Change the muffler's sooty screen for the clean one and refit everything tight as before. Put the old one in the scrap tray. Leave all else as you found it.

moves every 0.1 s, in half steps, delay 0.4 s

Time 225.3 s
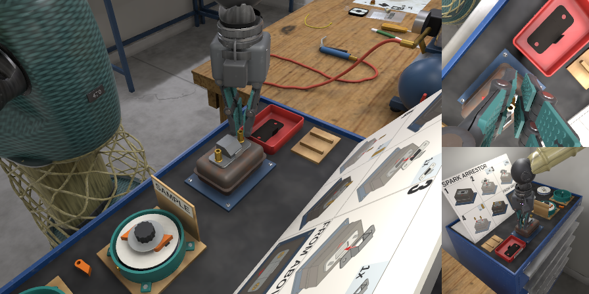C542 R502589367501600500596500471009e391484358

R505500489497570501500e519488564
R501500498497518501510
R497500508498458499505
R493500514498412499500e476510433
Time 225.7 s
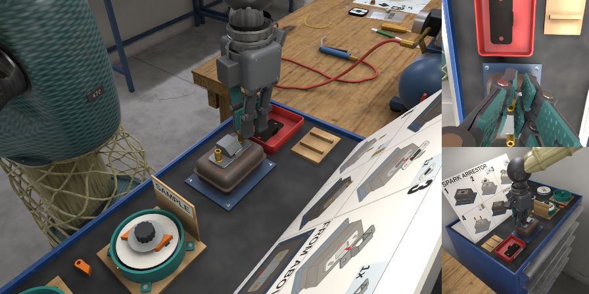C542 R505589364500600501545501411009e397479375

R489500516498392499500e471520412
R487500515500388500500e470526409
R484500513500388500500e473530409
R484500509500404500486e477530421
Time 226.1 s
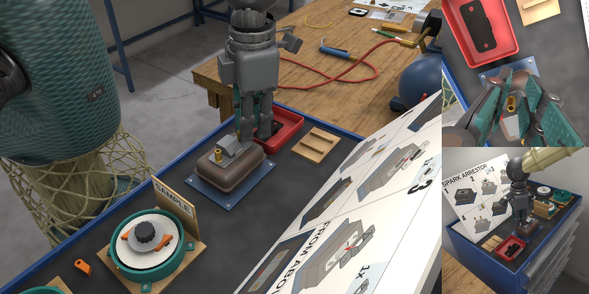C542 R505589364500600500531500405019e398478380

R497500501500482500500e497506483
R509498497502566501500
R516500491501608503500e527470584
R513500487499616502500e529474592
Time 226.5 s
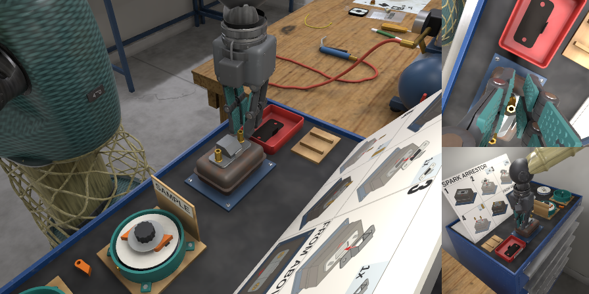C542 R502589367500600500591500459014e392483361

R511498484500616500500e531476596
R507498483500610500500e530480594
R501498488497570501500e519488564
R499498497497518501510
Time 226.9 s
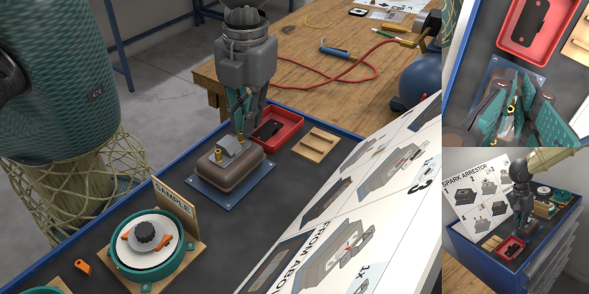C542 R504589366500600501571500430009e395480370

R495498507497460501505
R491500516499414502500e478512436
R489502516499394502500e472520413
R487500515500388500500e471526408
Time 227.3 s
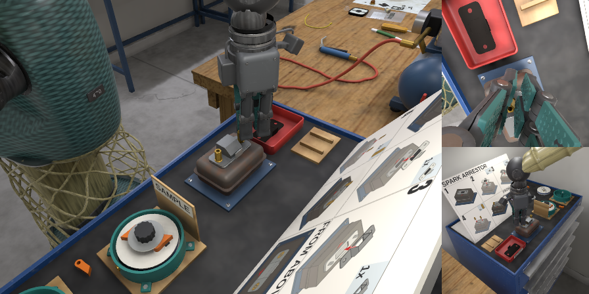C542 R506589363501600500518500402009e399478381

R484498513500388500500e470530409
R484500509500404500486e477530421
R497500501500482500500e495506482
R509500497502566501500
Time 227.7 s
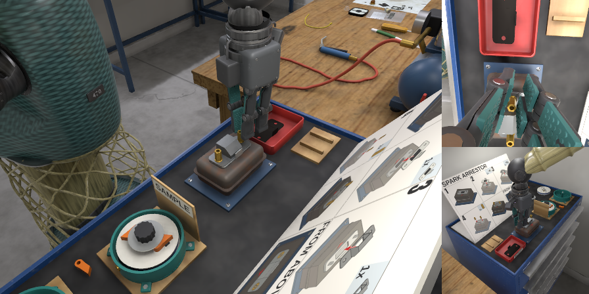C542 R504589366500600500566500425014e395480370

R516500491502608501500e527470584
R515500489500616500500e530472594
R511500484500616500500e531476596
R507500483499608502500e530482594
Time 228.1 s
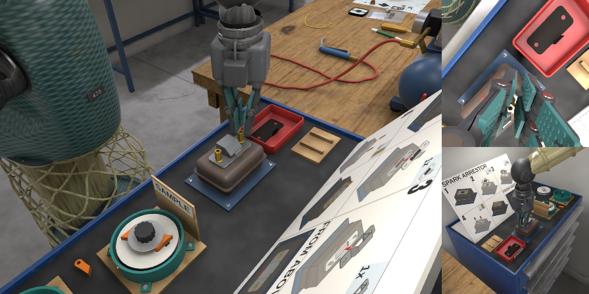C542 R502589367501600500596499471009e391484357

R502500489497570501500e519488564
R501500496497528501500e508494530
R498500499
hold
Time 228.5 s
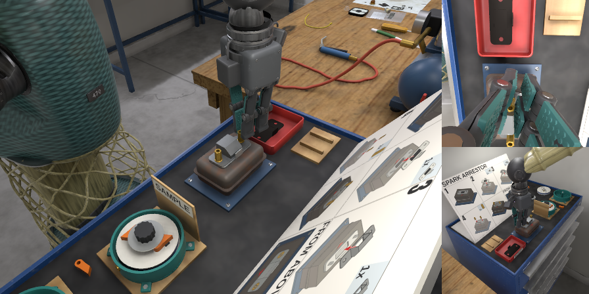C542 R505589365501600501546501411009e397479375

R499500502500494500510
R496500509500454500505
R491500516499412502500e479514432
R489500516499392502500e472520413
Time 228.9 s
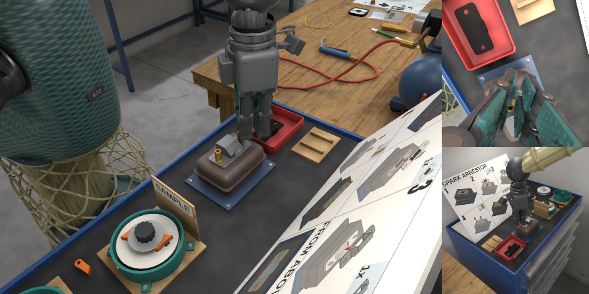C542 R506589363501600500517500401009e399478382

R487500515500390500500e470526409
R484500513500388500500e471530408
R484500509500402500486e475530420
R497500501503482499500e495506482
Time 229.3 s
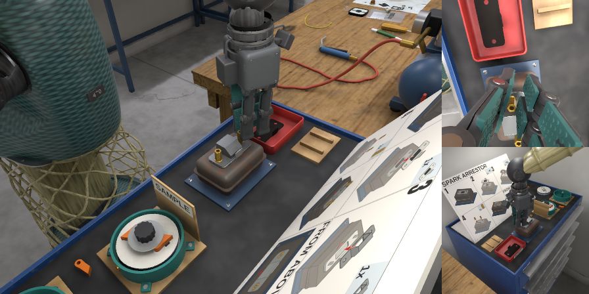C542 R505589365500600500549500413014e396479375

R509500497502568501500e517482550
R517502492501608503500e529472585
R515500489502616501500e530472594
R511500484500618500500e531474596
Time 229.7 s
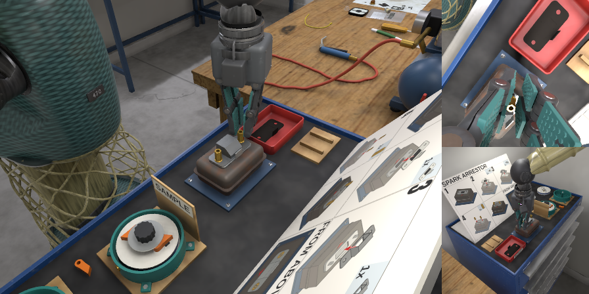C542 R502589367501600500597499475010e391485356

R507500483498608499500e529480592
R502500489497568501500e517488563
R499500497497520501510
R497500508497460501505
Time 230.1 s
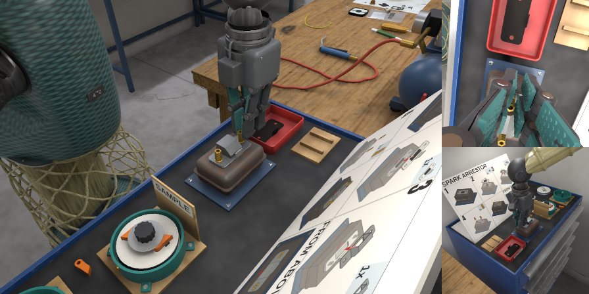C542 R505589365500600501554501416009e397479375

R494500515498414499500e478512434
R489500516500394500500e470520409
R485500514500388500500e471526408
R484500513500388500500e473532409
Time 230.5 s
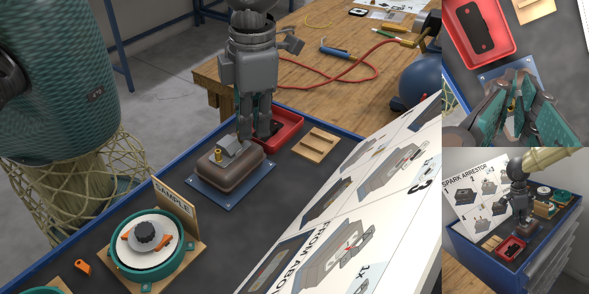C542 R505589363500600500519500402014e399478381

R484500509500404500486e477532421
R497500501500482500500e497506483
R509500497502566501500
R516500491501608503500e529470585
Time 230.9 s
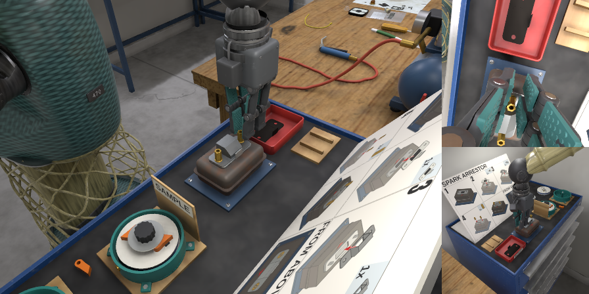C542 R503589367501600500586500449014e392483360

R513500487501616503500e530474594
R511500484500618500500e531476596
R507500483498610499500e529480592
R502500489497568501500
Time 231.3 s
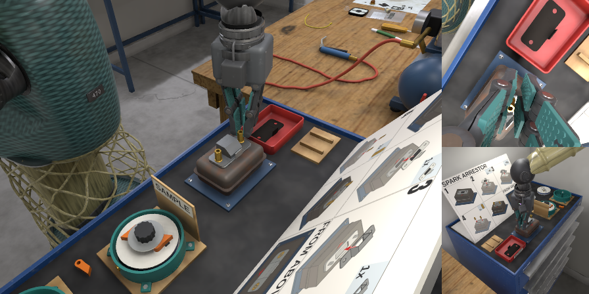C542 R503589367501600501590499456009e392483361

R499500497497520501510
R495500507497462501505
R491500516500414500500e478512434
R489500516500392500500e471520408
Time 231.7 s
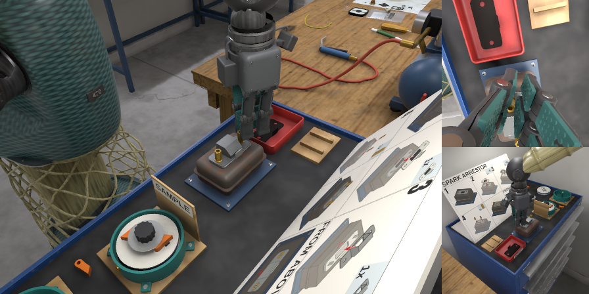C542 R505589364501600501527501404009e398478378

R485500514500388500500e471526408
R484500513500388500500e473532409
R486500510500404500486e477532421
R498500503500482500500e495508482
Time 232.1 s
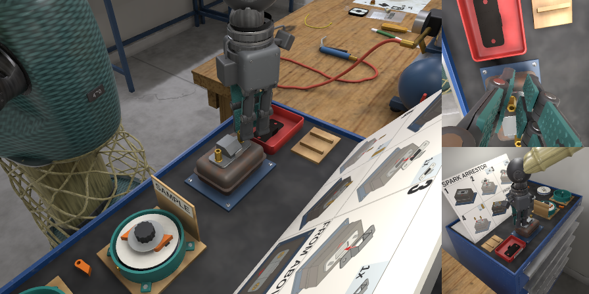C542 R505589365500600500549500413015e396479375

R509500497502566501500
R515500493502606501500e527470584
R515500489502616501500e529472592
R511500484500618500500e531476596
